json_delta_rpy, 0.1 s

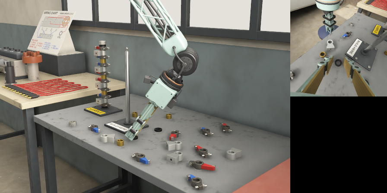R 541 -530 752, -28 50 -82, 87 49 0, 48. Camera -299 -1497 1227, 66 71 -26, 73 -68 -1

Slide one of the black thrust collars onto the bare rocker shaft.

{"arm": {"grip": 0.13}}
